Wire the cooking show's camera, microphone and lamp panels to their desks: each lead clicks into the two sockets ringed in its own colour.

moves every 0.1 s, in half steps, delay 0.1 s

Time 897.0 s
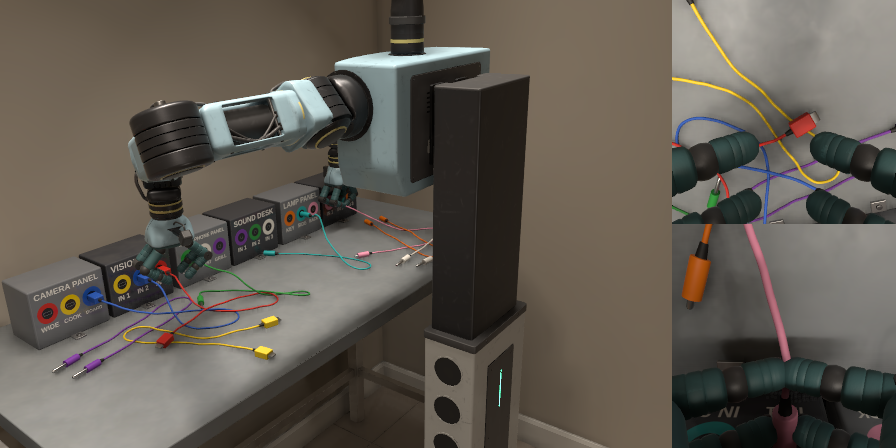C520 R499648698498600502438501422000t519495607i519505607m481511608r481489607e568581665 L421626531500600500418500443025t519521609i519480609m481480609r481520609e446545464

Rt500508492i500486486m500484485r500516486
Rt500495499i500501497m500496496r500503497
Rt500486502i500513501m500507501r500492501
Rt500484502i500516502m500509501r500490502
Rt500487502i500517502m500509501r500490501
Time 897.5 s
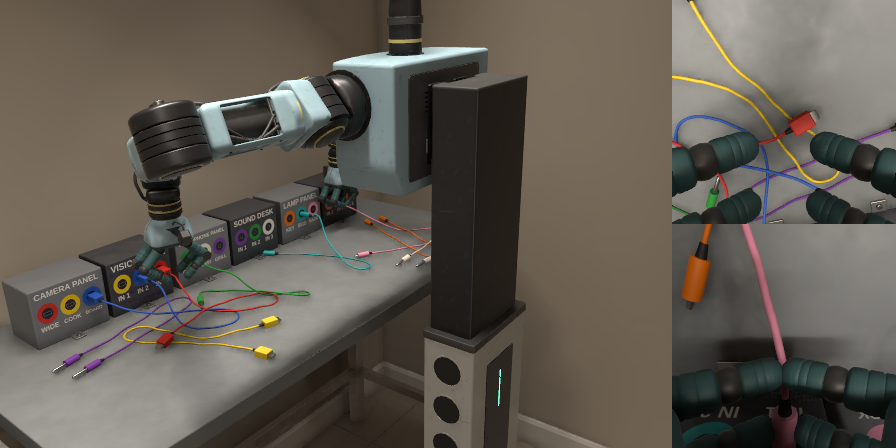C520 R499648697498600503438501422000t519491607i519507607m481513608r481487608e569581665 L421626531500600500418500443025t519521609i519480609m481480609r481520609e446545464

Rt500495501i500509501r500494501
R506492497i500502500m500502500r500498500
R509482493t500501500r500501500
R520464483m500499500
R531448470498496498500
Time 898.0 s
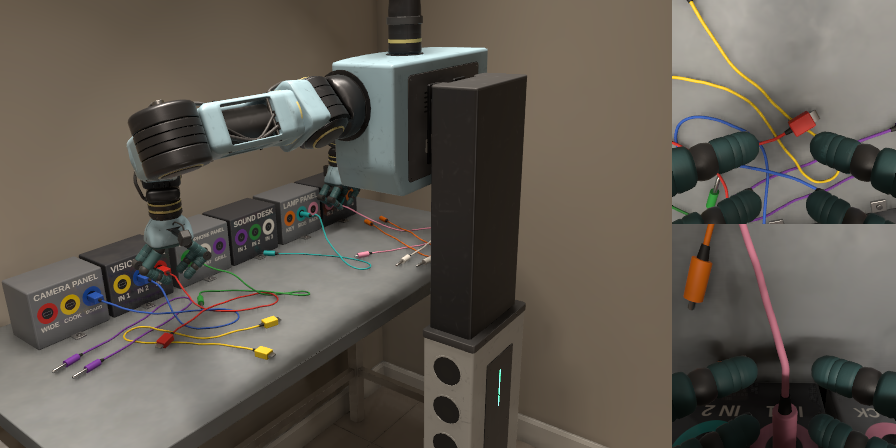C520 R499647697498600502438501422026t519479609i519521609m481521609r481479609e570581665 L421626531500600500418500443025t519521609i519480609m481480609r481520609e446545463

R544444442498484496500
R552450415496468497500
R552468381498444496500
R551486357498422496500
R547498339498406496500
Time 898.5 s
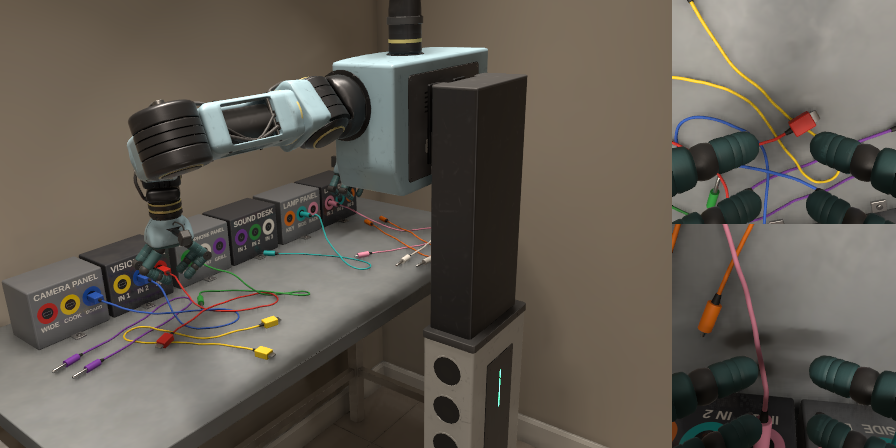C520 R507638685499600502449501414025t519480609i519520609m481520609r481480609e582576666 L421626531500600500418500443025t519521609i519480609m481480609r481520609e446545463

R545504334498400498500
R543506334496400498500
R540506344498406498500
R535506371498422498500
R527504404498442498500
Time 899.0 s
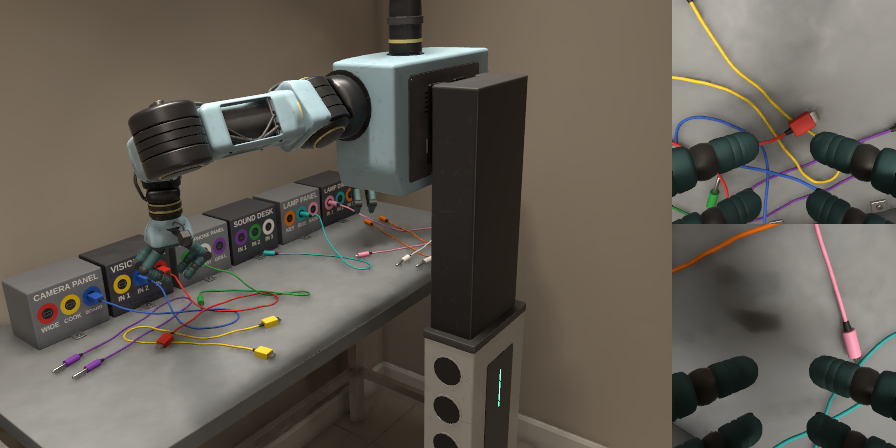C520 R515638654500600502513502401025t519480609i519520609m481520609r481480609e591573664 L421626531500600500418500443025t519521609i519480609m481480609r481520609e446545464

R515502444496466498500
hold
R503500492498494500500
hold
hold
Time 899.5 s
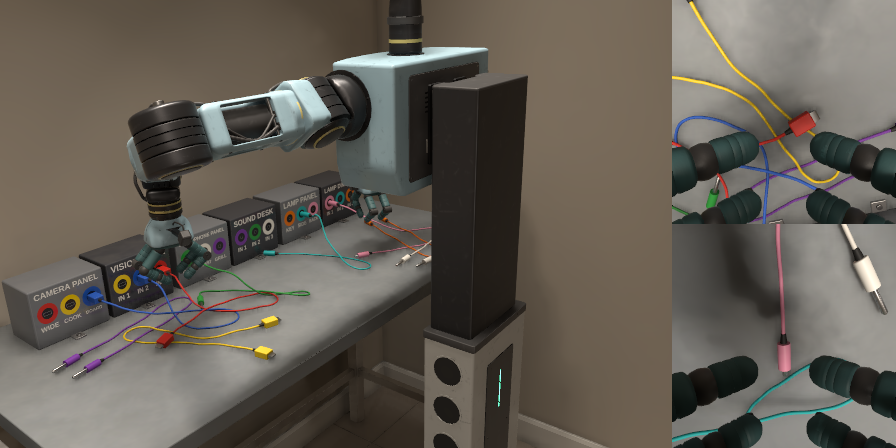C520 R519638641500600500538500407025t519480609i519520609m481520609r481480609e591574663 L421626531500600500418500443025t519521609i519480609m481480609r481520609e446545464

hold
R502516498
R502534500500498500500
R502562500
R502582502500496500500
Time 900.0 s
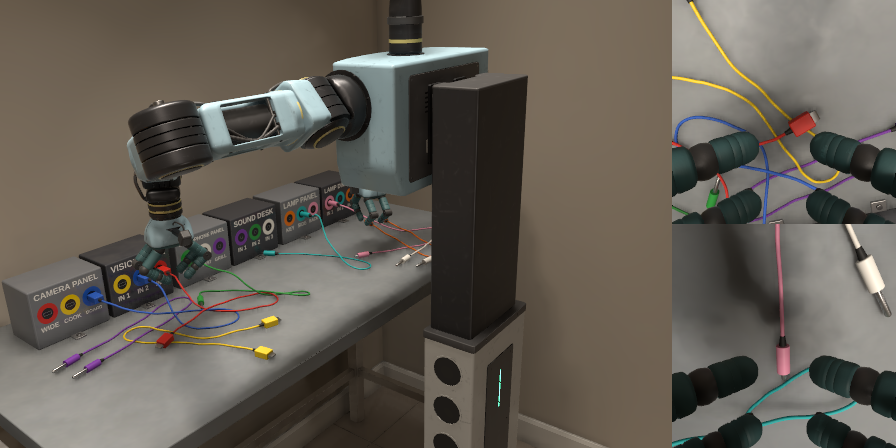C520 R519642641500600500539500408025t519480609i519520609m481520609r481480609e591575663 L421626531500600500418500443025t519521609i519480609m481480609r481520609e446545464

R502594500
R504594500
R502580500
R502564500t500505500i500495500m500495500r500505500
R502544498
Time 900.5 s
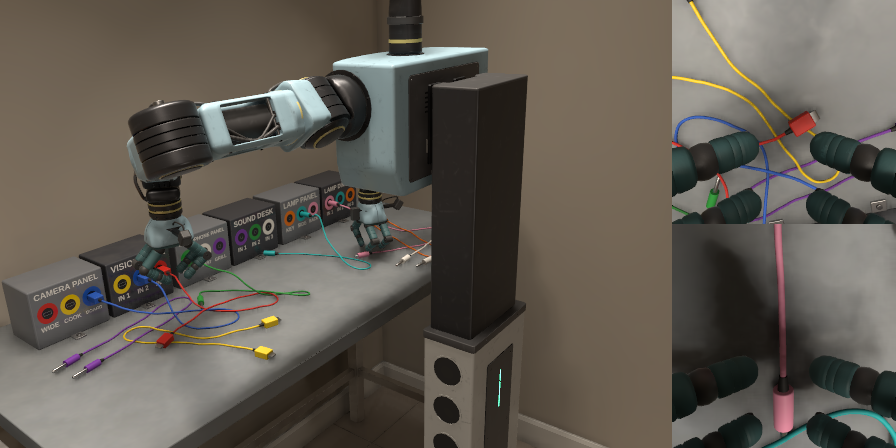C520 R519659641500600500540500408024t519480609i519520609m481520609r481480609e590581660 L421626531500600500418500443025t519521609i519480609m481480609r481520609e446545464

R502528498t500505500m500495500
Rt500505500i500495500m500495500r500505500
Rt500505500i500495500m500495500r500505500
Rt500505501
Rt500504501i500496501m500501501r500499501
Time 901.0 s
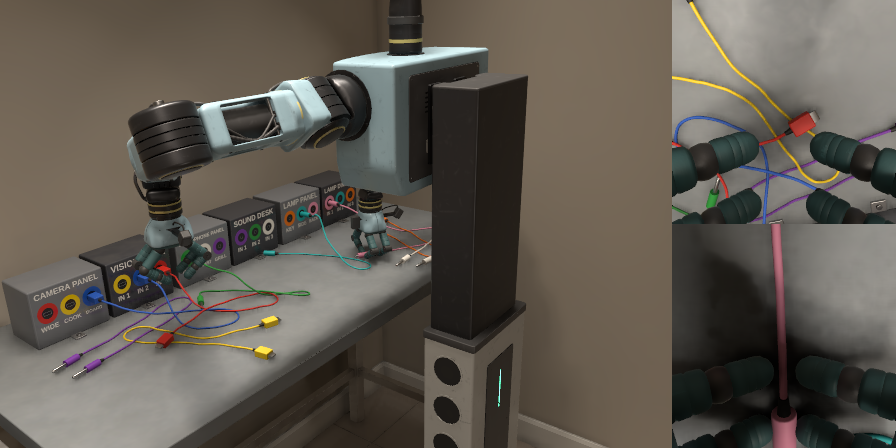C520 R518664641500600500540500408009t519488609i519513608m481513609r481487609e589584659 L421626531500600500418500443025t519521609i519480609m481480609r481520609e446545464

Rt500505500i500496500
Rt500505500i500495500
Rt500505500i500495500
Rt500505500
Rt500503498i500496497m500496498r500505498
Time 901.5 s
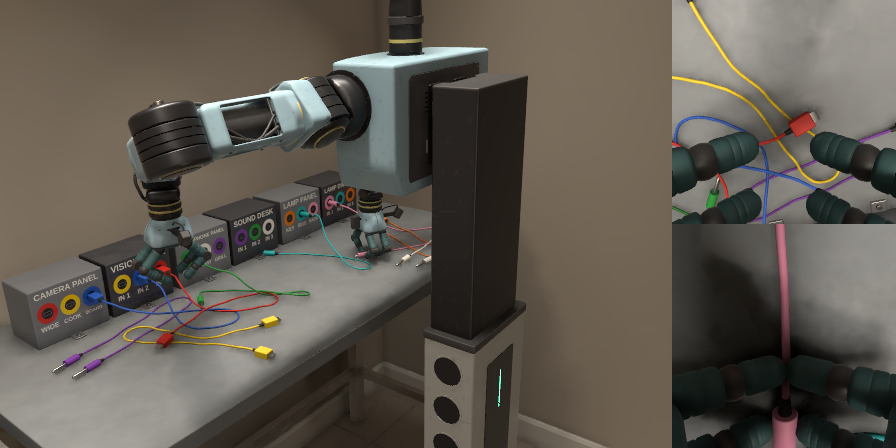C520 R518663641500600500540500408000t519494609i519509609m481514609r481486609e589584659 L421626531500600500418500443025t519521609i519480609m481480609r481520609e446545464

Rt500509492i500486488m500485489r500515489
Rt500514485i500479478m500478479r500522479
R504500502t500515484i500477475m500477476r500523476
R504490502t500514486i500479477m500478478r500522478
R504474500t500513488i500480478r500521479
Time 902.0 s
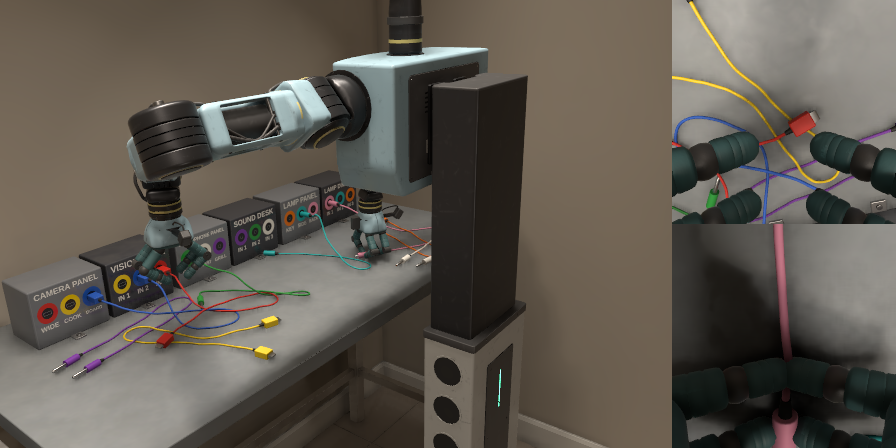C520 R519664641500600500540500408000t519496606i519506607m481511607r481489607e589584659 L421626531500600500418500443025t519521609i519480609m481480609r481520609e446545464

R502454500m500479479
R500432500
R500414500
R502402500
R502396498
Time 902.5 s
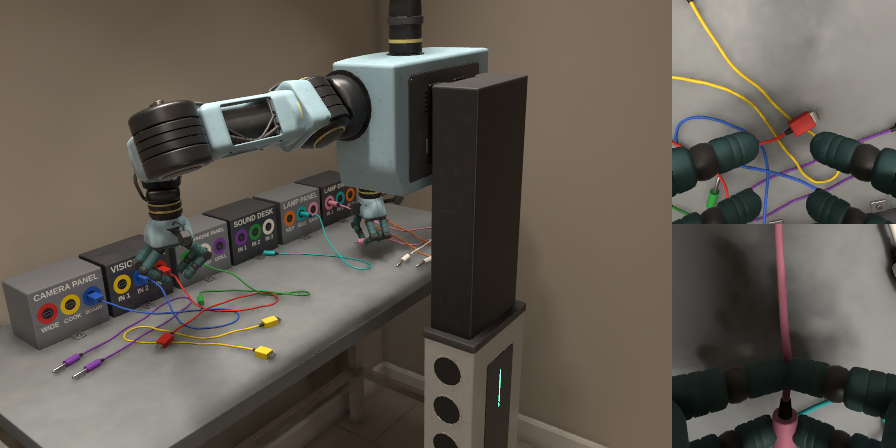C520 R519652641500600500540500408000t519496607i519506607m481511607r481489607e590580661 L421626531500600500418500443025t519521609i519480609m481480609r481520609e446545464

R504406498
R502426500
R502452500
R502474500
hold
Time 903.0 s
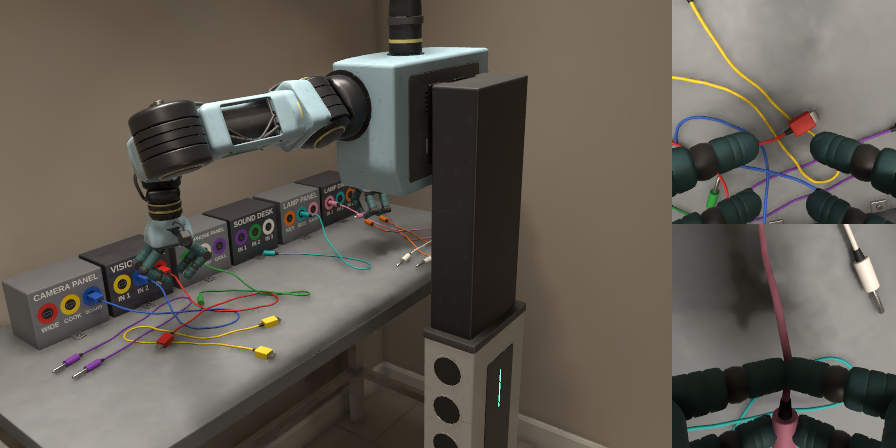C520 R519637641500600500540500408000t519496607i519506607m481511607r481489607e592574664 L421626531500600500418500443025t519521609i519480609m481480609r481520609e446545464

hold
hold
hold
R498482504500508500500
R495460511500518500500
R488422522500538500500
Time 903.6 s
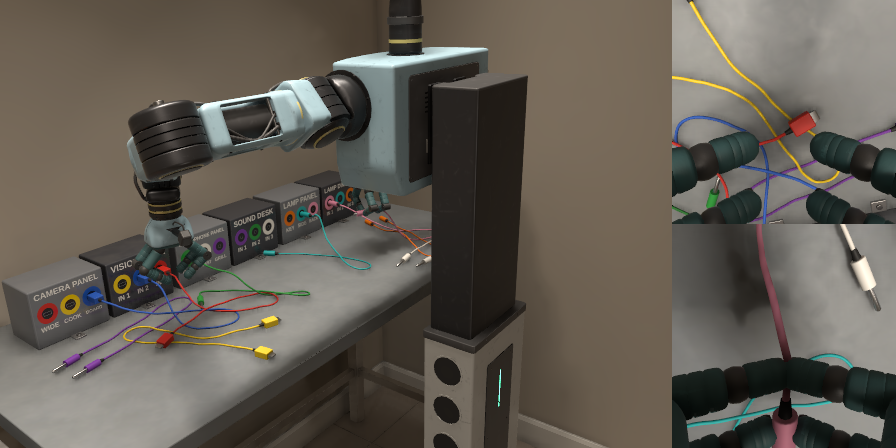C520 R518635642500600500538500408000t519496606i519506607m481511607r481489607e591573664 L421626531500600500418500443025t519521609i519480609m481480609r481520609e446545464

R483388530498554500500e486468518
R479362541498568500500
R477358547500574500500
R474394553500576498500
R471446558500572498500
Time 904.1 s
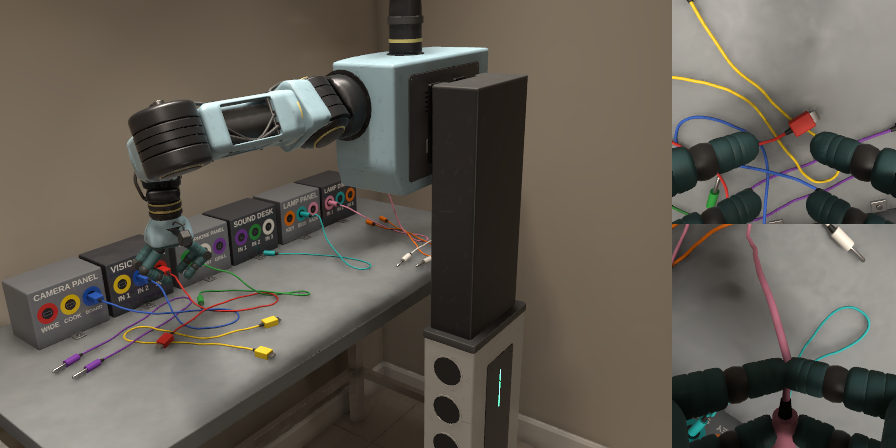C520 R514612649500600500499500400000t519496606i519506607m481511607r481489607e589568667 L421626531500600500418500443025t519521609i519480609m481480609r481520609e446545464

R467520562498568498500
R464580567500562500500
R462624569500558500500
R462642571502554500500
R462642569502548500500
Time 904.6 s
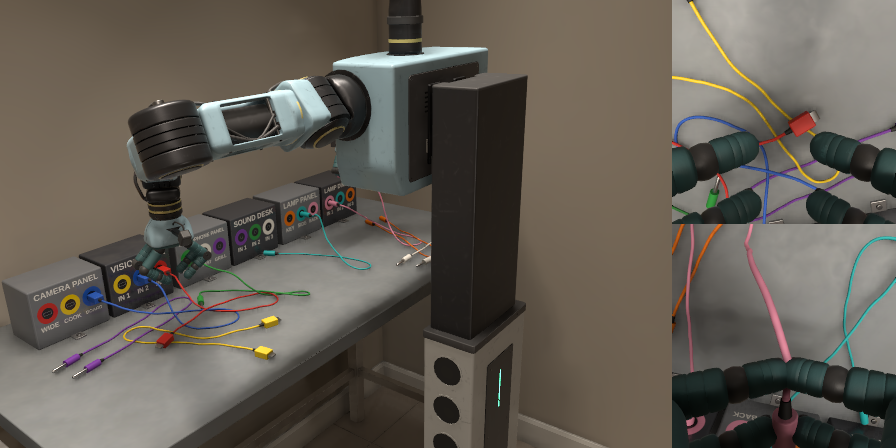C520 R507620662501600498455499411000t519496607i519506607m481511607r481489607e583571667 L421626531500600500418500443025t519521609i519480609m481480609r481520609e446545463

R461632565504538502500
R460612555504526502500
R459590547504516502500
R466564534
R475542523
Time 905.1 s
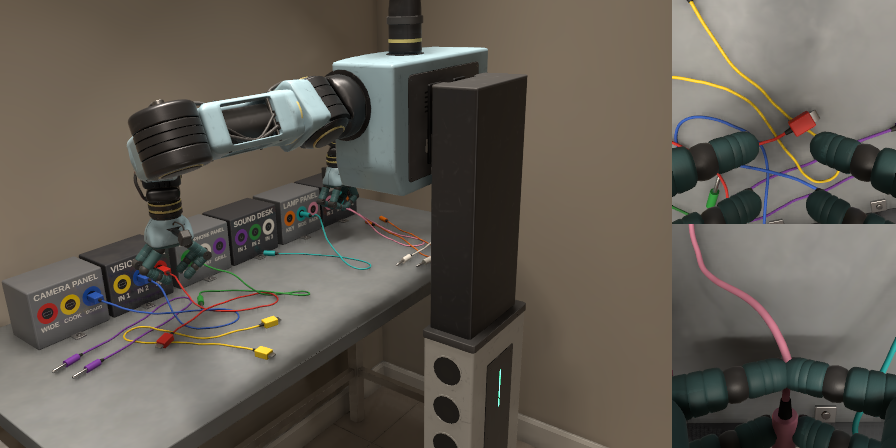C520 R498644674501600499436500423000t519496607i519506607m481511607r481489607e574581664 L421626531500600500418500443025t519521609i519480609m481480609r481520609e446545463

R487524512
hold
R500504502
hold
hold
hold
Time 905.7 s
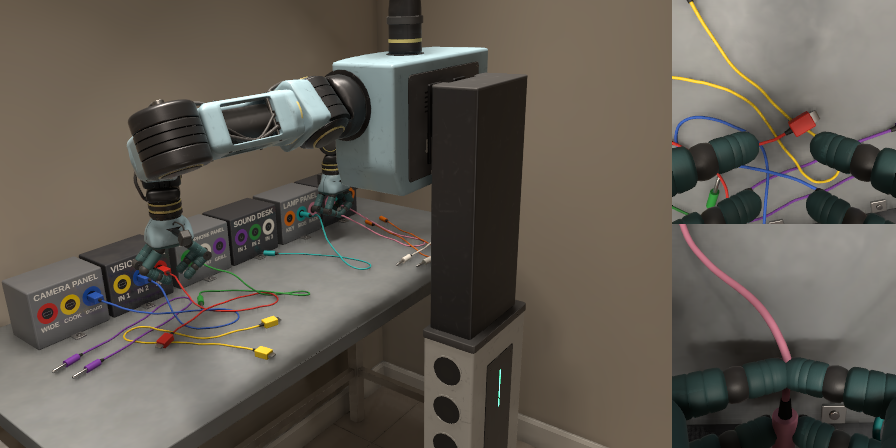C520 R496648676501600500436500424000t519496607i519506607m481511607r481489607e570584663 L421626531500600500418500443025t519521609i519480609m481480609r481520609e446545463

hold
R495498507500498502500
R488498514500494502500i500480479
R479500523502492504500
R471500528502492504500
R471500528
R475498523
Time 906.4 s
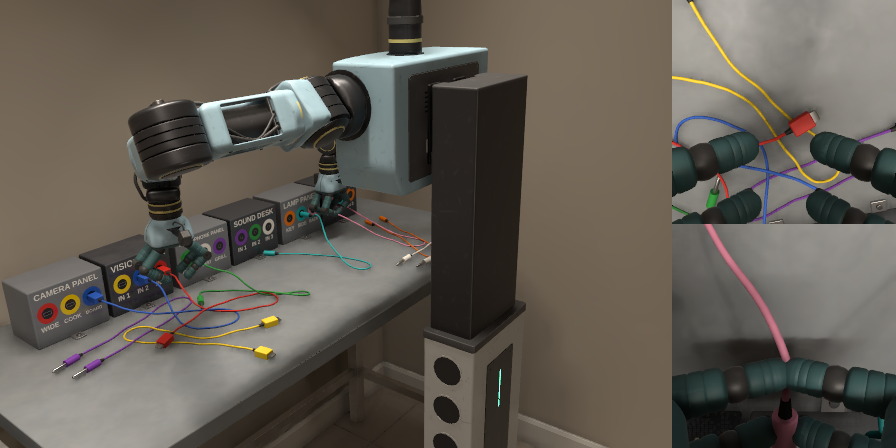C520 R492648679499600500438500421000t519496607i519506607m481511607r481489607e567584663 L421626531500600500418500443025t519521609i519480609m481480609r481520609e446545463

R478498519
R480498517
R484498514
R484498516
hold
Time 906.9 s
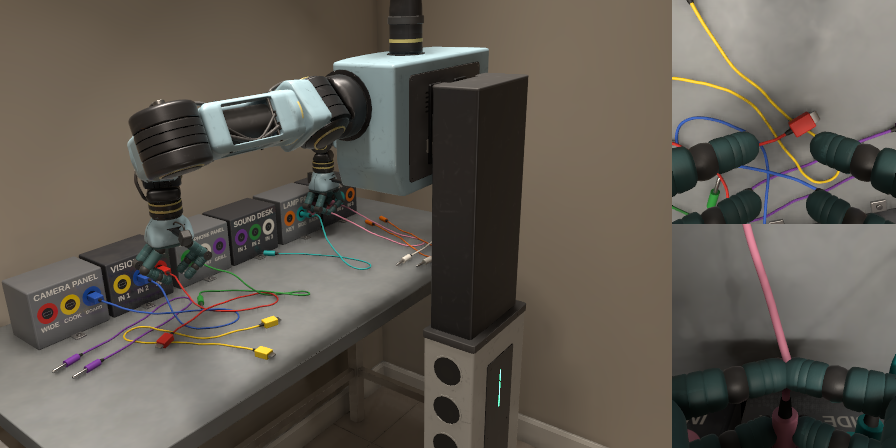C520 R488648683499600500439500421000t519496607i519506607m481511607r481489607e562584663 L421626531500600500418500443025t519521609i519480609m481480609r481520609e446545464

hold
hold
hold
hold
hold
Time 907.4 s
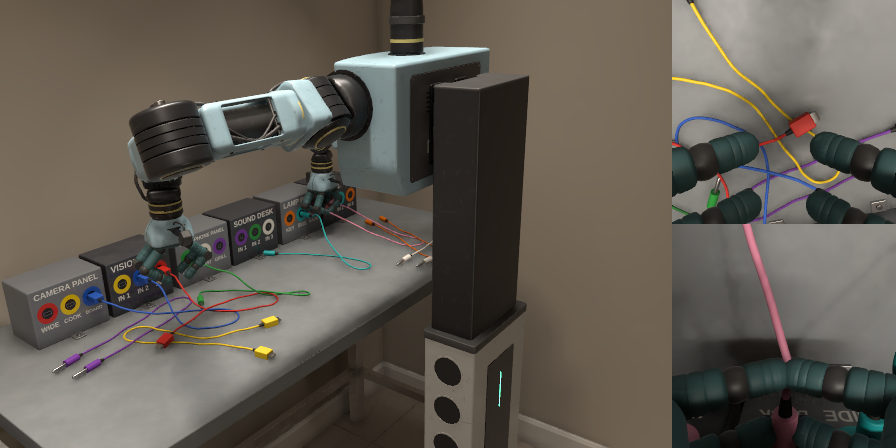C520 R487648684498600501439500421000t519496607i519506607m481511607r481489607e561584663 L421626531500600500418500443025t519521609i519480609m481480609r481520609e446545464

hold
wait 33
R500498502
R504498498
Rt500507492i500487486m500484486r500516486
Rt500495499i500501497m500497496r500503496
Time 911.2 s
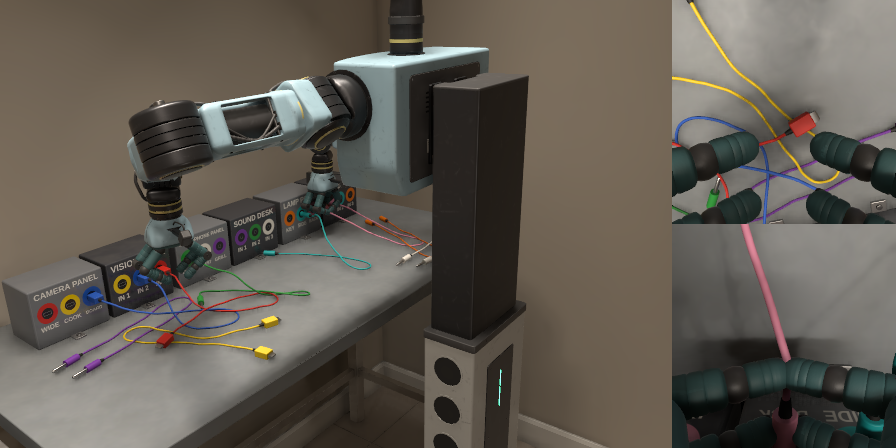C520 R487648684498600501439500421000t519496607i519506607m481511607r481489607e561584663 L421626531500600500418500443025t519521609i519480609m481480609r481520609e446545464

Rt500485503i500513502m500507502r500492502
Rt500484503i500515503m500509502r500491502
Rt500486503i500516503m500509502r500491502
Rt500495500i500508501m500506501
R506492497t500499500i500502500m500502500r500498500
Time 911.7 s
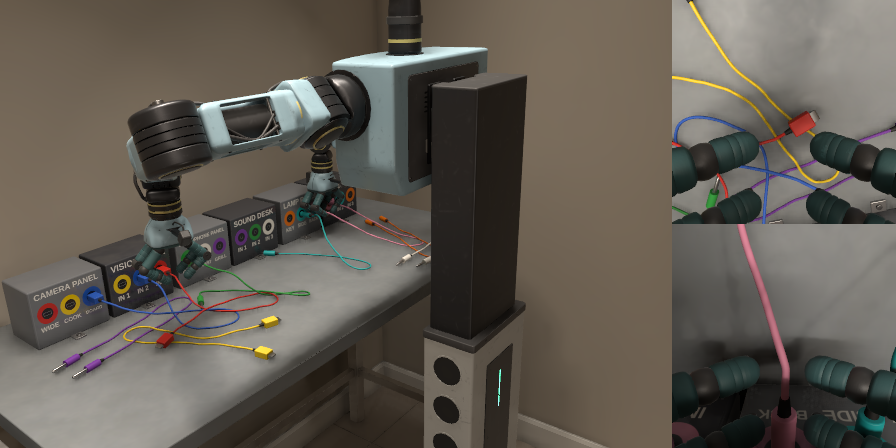C520 R487648684498600501439500421025t519479609i519520609m481520609r481480609e562584663 L421626531500600500418500443025t519521609i519480609m481480609r481520609e446545463

R509484495t500501500i500499500
R519468488t500501500m500499500r500501500
R530454482
R555448485498508498500
R576450495498516498500
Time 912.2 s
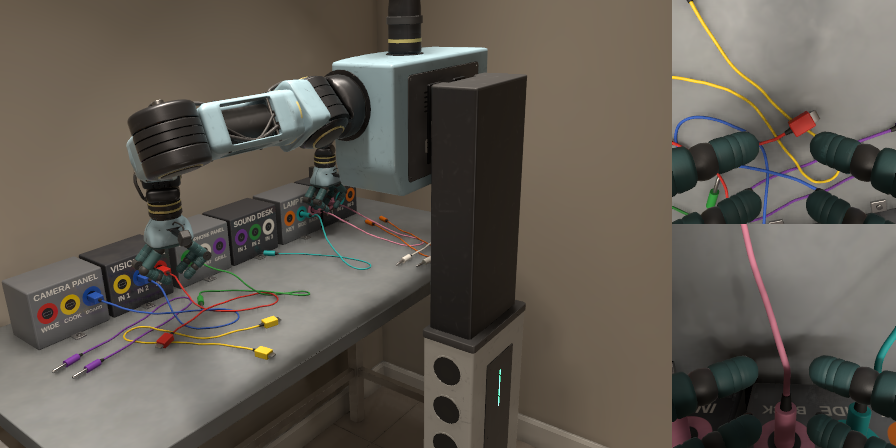C520 R490643682498600501439500421024t519480609i519520609m481520609r481480609e565583664 L421626531500600500418500443025t519521609i519480609m481480609r481520609e446545463

R603464520498530498500
R620482546498540498500
R629496565498548498500
R623502572498548498500
R600504563500540498500
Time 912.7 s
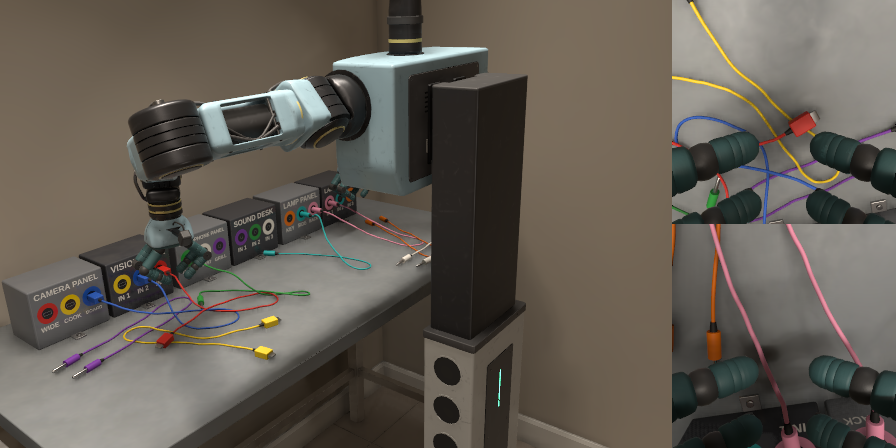C520 R511638688499600500422499437024t519480609i519520609m481520609r481480609e583576665 L421626531500600500418500443025t519521609i519480609m481480609r481520609e446545463

R572502546500528500500
R541502525500516500500
R520500512500508500500
hold
hold
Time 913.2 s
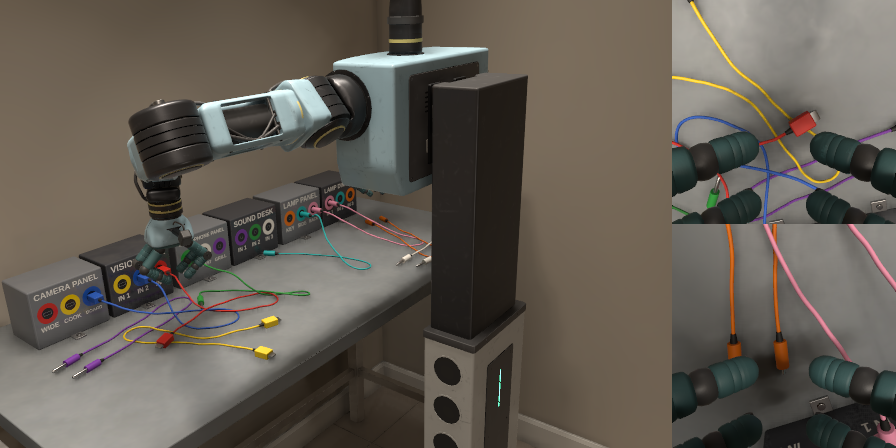C520 R523639696499600500413499451024t519480609i519520609m481520609r481480609e592570665 L421626531500600500418500443025t519521609i519480609m481480609r481520609e446545464

hold
hold
R502514498500496500500
R504532498500492500500
R506560497502488498500
R508582497502486498500
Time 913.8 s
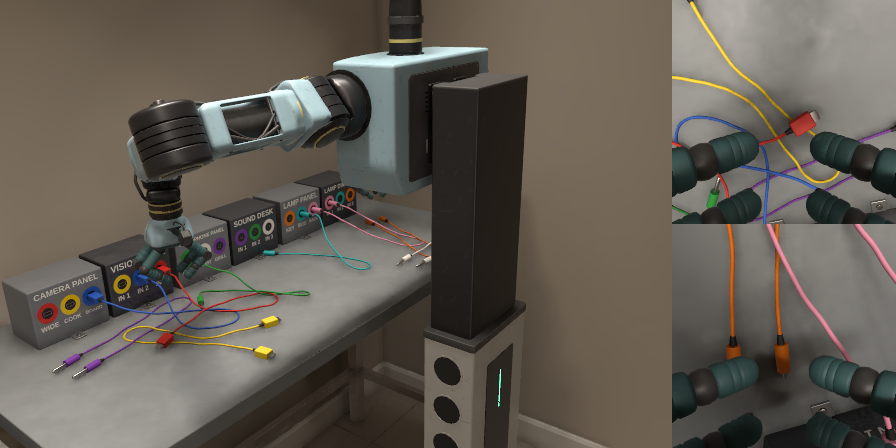C520 R523641696499600500414499449024t519480609i519520609m481520609r481480609e592571665 L421626531500600500418500443025t519521609i519480609m481480609r481520609e446545464

R508594497502488498500
R508594497e479532492
R504580498
R502564498t500505500i500495500m500495500r500505500
R502544500
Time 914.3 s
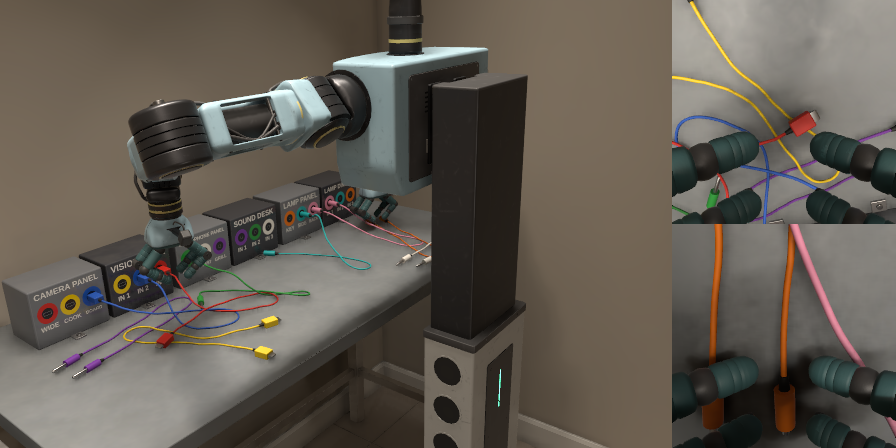C520 R524659696501600500417501444024t519480609i519520609m481520609r481480609e588577663 L421626531500600500418500443025t519521609i519480609m481480609r481520609e446545464

R502528500t500505500i500495500r500505500
Rt500505500i500495500m500495500r500505500
Rt500505500i500495500m500495500r500505500
R502502498500498500500t500505500i500495500r500505500
Rt500505500i500495500m500501500r500499500
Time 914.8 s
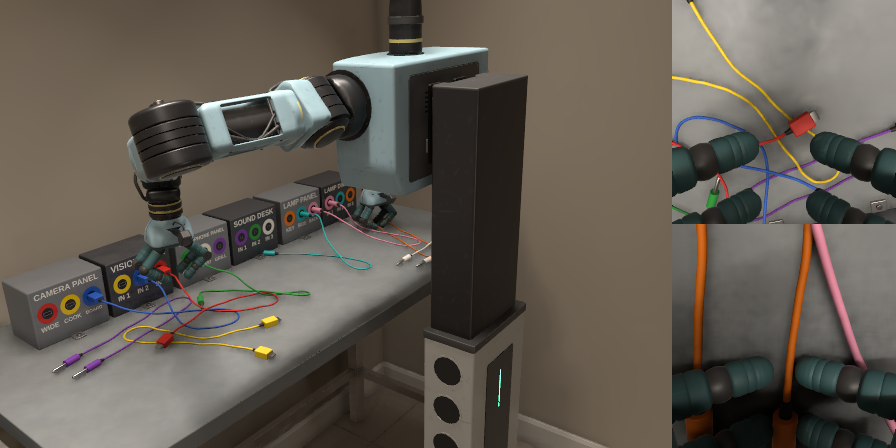C520 R524664696501600500417501444008t519488609i519513609m481514609r481487609e586580662 L421626531500600500418500443025t519521609i519480609m481480609r481520609e446545464

Rt500505500i500495500r500499500
Rt500505500i500495500m500501500
Rt500505500i500495500
Rt500505500i500495500
Rt500503498i500495497m500495498r500505498
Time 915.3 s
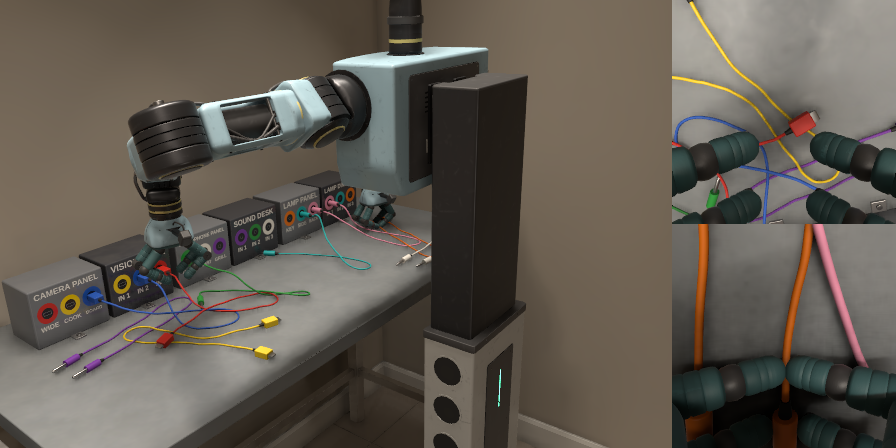C520 R524663696501600500418501443000t519494610i519508609m481515609r481486609e586580663 L421626531500600500418500443025t519521609i519480609m481480609r481520609e446545464

Rt500509492i500485488m500485489r500515489
Rt500514485i500478477m500478479r500522479
Rt500516484i500477474m500477477r500523477
Ri500479476
Ri500480477m500479479r500521479
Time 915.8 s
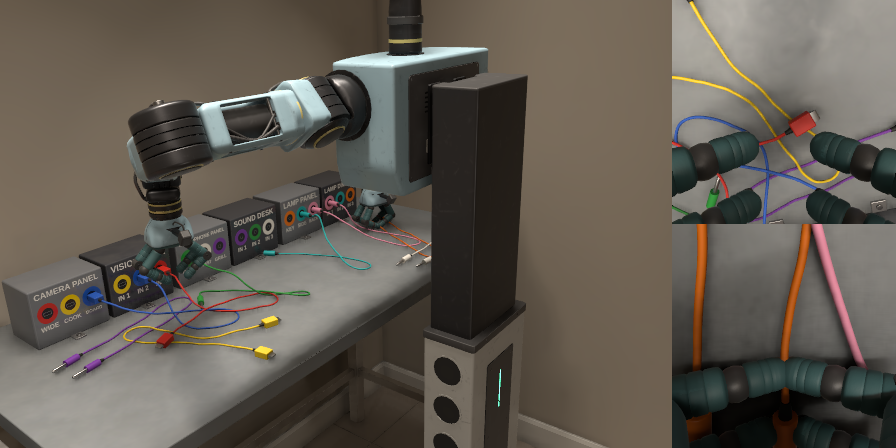C520 R524664696501600500418501443000t519496607i519505608m481511607r481489607e586580662 L421626531500600500418500443025t519521609i519480609m481480609r481520609e446545464

R502496498t500514487
R502488498
R502474498
R500454500
R500432500
R500412500
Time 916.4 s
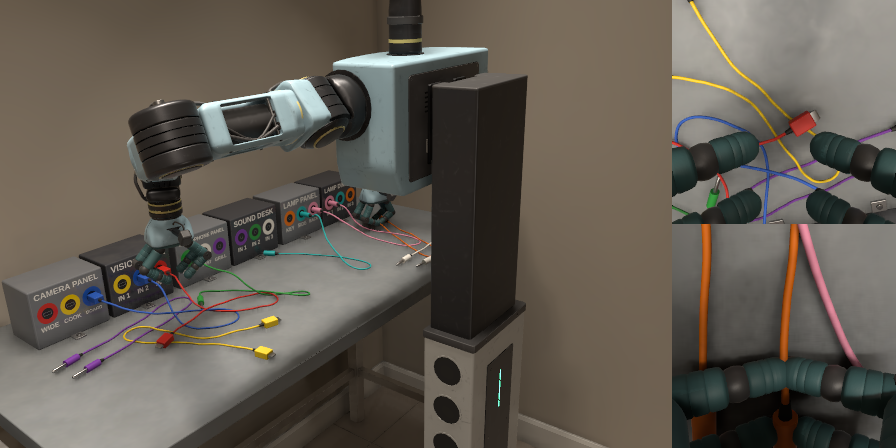C520 R524661696501600500418501443000t519496607i519505608m481511607r481489607e588578663 L421626531500600500418500443025t519521609i519480609m481480609r481520609e446545464

R502400498
R502396498
R502406498
R502426500
R502452498
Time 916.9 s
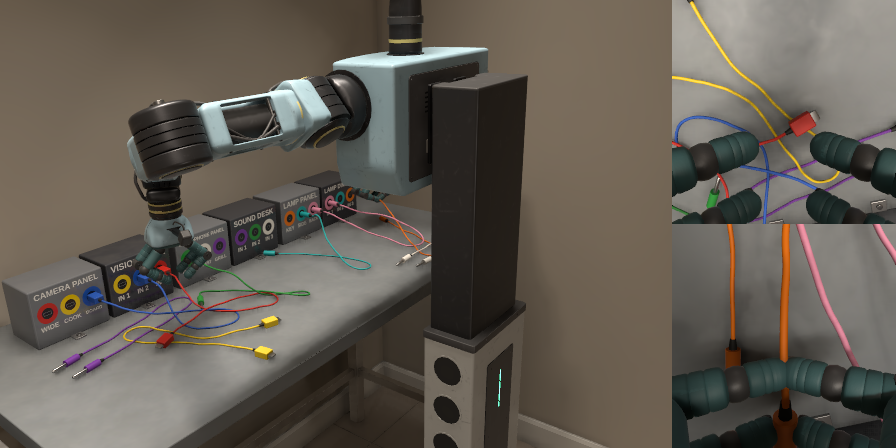C520 R524642696501600501418501443000t519496607i519505608m481511607r481489607e592570665 L421626531500600500418500443025t519521609i519480609m481480609r481520609e446545464

R502474500
hold
hold
hold
hold
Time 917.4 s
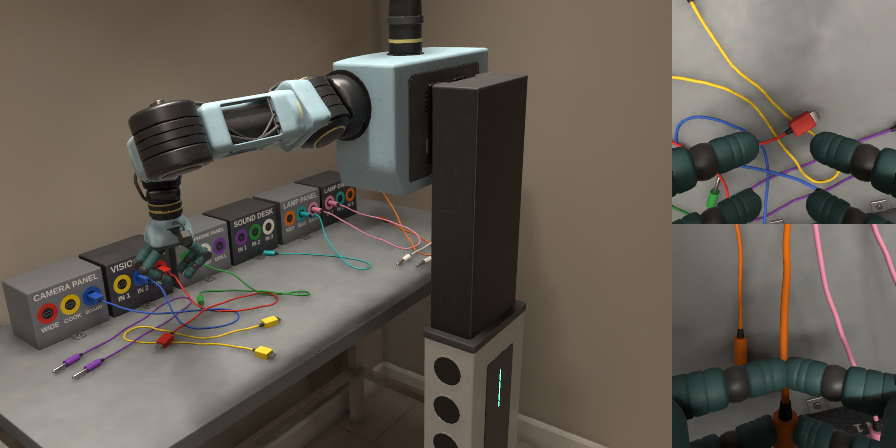C520 R524636696501600500418501443000t519496607i519505608m481511607r481489607e593568665 L421626531500600500418500443025t519521609i519480609m481480609r481520609e446545464

R496500484
R492500465500496500500
R482502432500492500500
R470504403500486502500
R451504379498484502500
R436506369498482502500
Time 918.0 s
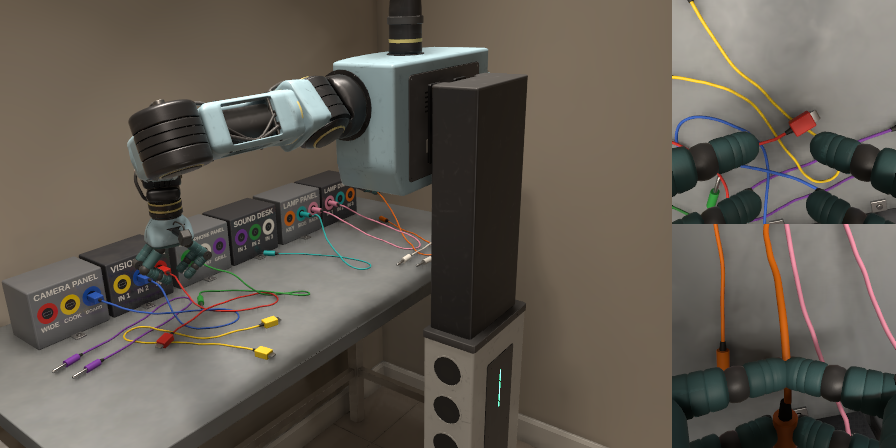C520 R521636688501600501420501440000t519496607i519505608m481511607r481489607e593568665 L421626531500600500418500443025t519521609i519480609m481480609r481520609e446545464

R416506371498480500500
R403506381498478500500
R387506397500480500500
R379508414500480502500
R382516438500484502500
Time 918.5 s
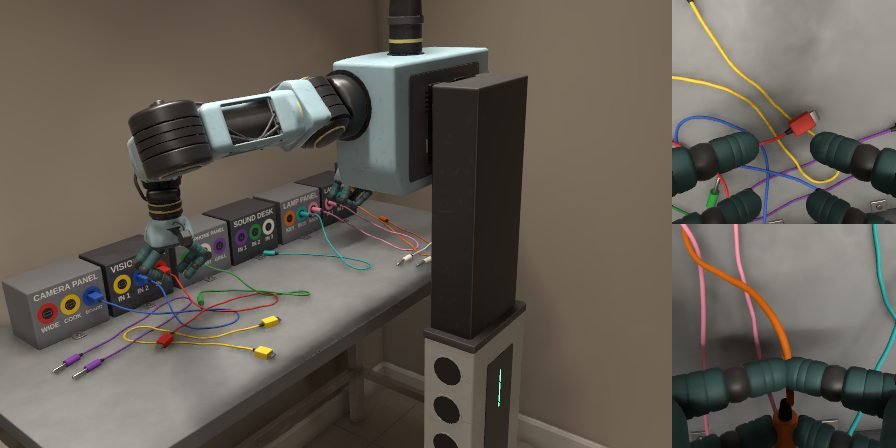C520 R505638663500600500429500430000t519496607i519505608m481511607r481489607e581580664 L421626531500600500418500443025t519521609i519480609m481480609r481520609e446545464

R391524463500486502500
R412536490
R435544512
R458540519500498502500
R476532519
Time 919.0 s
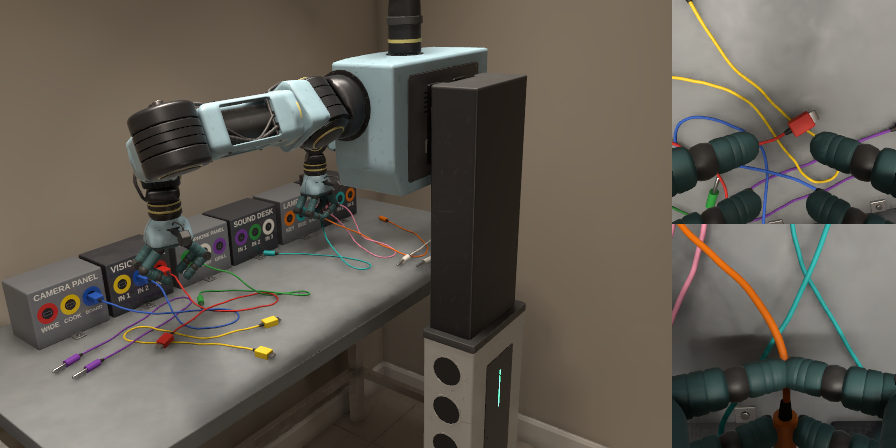C520 R483643655500600500435500424000t519496607i519505608m481511607r481489607e560588660 L421627531500600500418500443025t519521609i519480609m481480609r481520609e446545463

R490518513
hold
hold
hold
hold
hold
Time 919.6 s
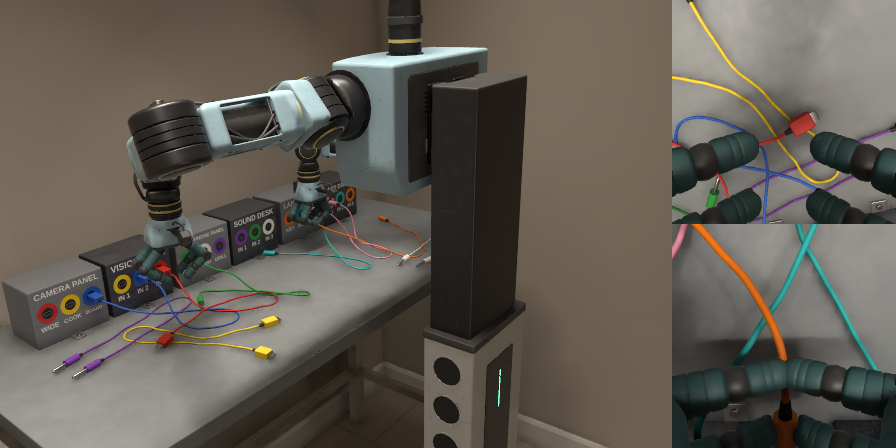C520 R480647658500600500436500423000t519496607i519505608m481511607r481489607e557589659 L421626531500600500418500443025t519521609i519480609m481480609r481520609e446545463

R502500502
hold
hold
R502498502
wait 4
R497500504
R489500511500498502500
R480500518502496502500
R475500523
